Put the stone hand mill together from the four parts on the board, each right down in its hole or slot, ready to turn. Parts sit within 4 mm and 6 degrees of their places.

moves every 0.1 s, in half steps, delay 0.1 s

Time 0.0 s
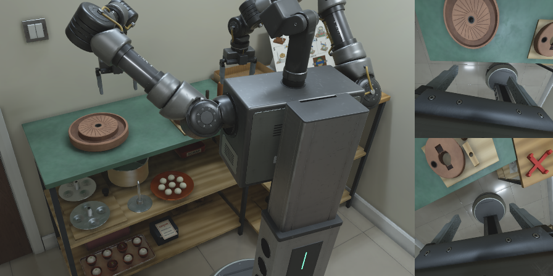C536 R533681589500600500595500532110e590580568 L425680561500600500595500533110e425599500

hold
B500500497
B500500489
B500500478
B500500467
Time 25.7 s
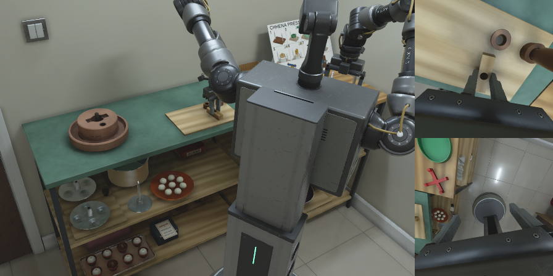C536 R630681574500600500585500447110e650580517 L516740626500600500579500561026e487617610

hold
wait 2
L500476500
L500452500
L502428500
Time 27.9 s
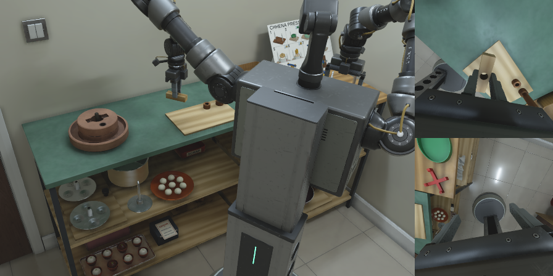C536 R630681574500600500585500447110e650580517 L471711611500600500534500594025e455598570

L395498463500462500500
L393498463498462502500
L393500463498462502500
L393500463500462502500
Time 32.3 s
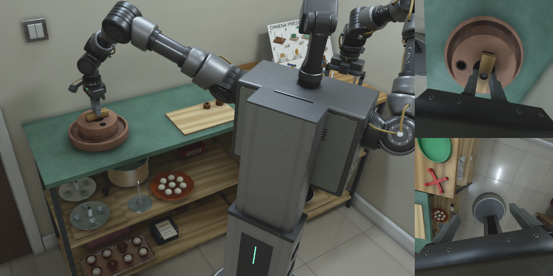C536 R630681574500600500585500447110e650580517 L395720585500600500443500582025e437613548

L500510498
L502512498
L500512500
L500512500
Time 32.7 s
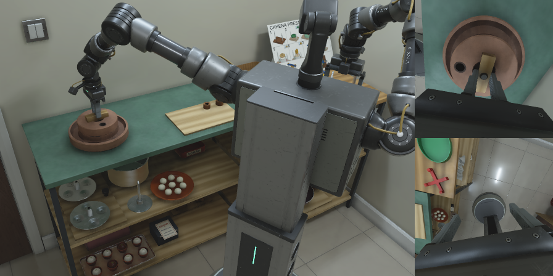C536 R630681574500600500585500447110e650580517 L395722585500600500443500582025e436614549

hold
hold
L502498500500498500512
hold
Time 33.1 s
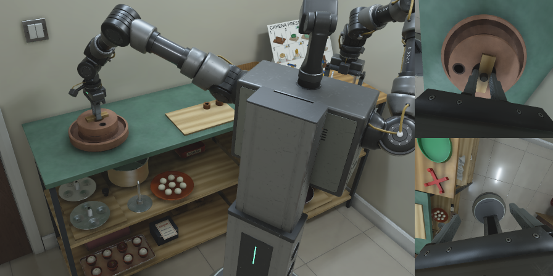C536 R630681574500600500585500447110e650580517 L395724585500600500443500582025e436615549

L500500500500500500500
hold
hold
hold
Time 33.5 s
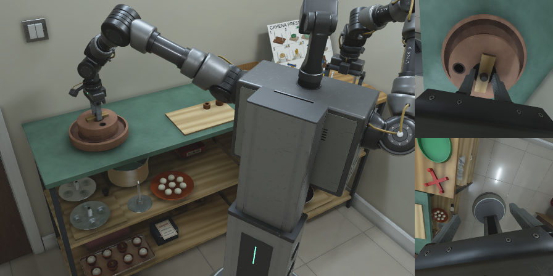C536 R630681574500600500585500447110e650580517 L395724585500600500443500582037e436615549

L500468500e506484490
L504436500500500500511e514462486
L520412508e526442487
L540412519e532438491
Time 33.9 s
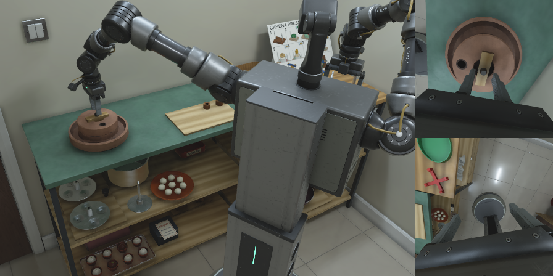C536 R630681574500600500585500447110e650580517 L395715585500600500443500582037e437612548

L567436536
L591466548
L603492555
L603502555
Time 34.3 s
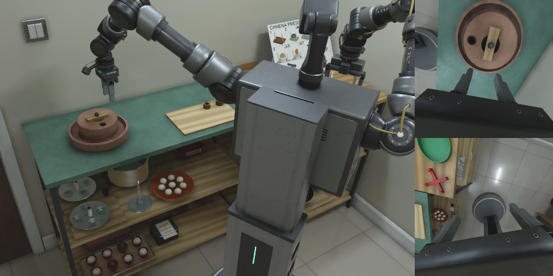C536 R630681574500600500585500447110e650580517 L413704594500600500443500582048e444600548

L603504553
L605504553
L605504555
L605506555
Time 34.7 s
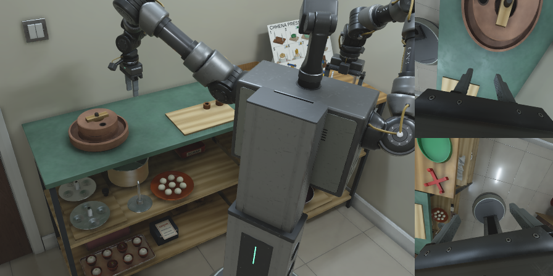C536 R630681574500600500585500447110e650580517 L432705604500600500443500582048e446598552

L605506555500502500500e507514544
L603506555e509516550
L605506555e515516556
L605506555500500498500e522516563
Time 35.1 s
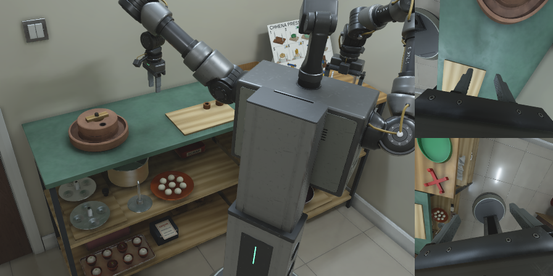C536 R630681574500600500585500447110e650580517 L453706616499600500444500583048e448600562

L603504555
L605504555
L605504555
L605504555
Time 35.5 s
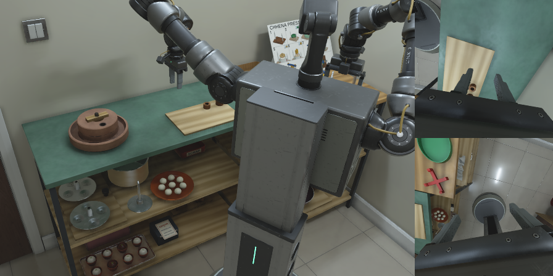C536 R630681574500600500585500447110e650580517 L475707627499600499444500583048e454604576

L605504555
L605504555
L605502555
L605502555502502498500
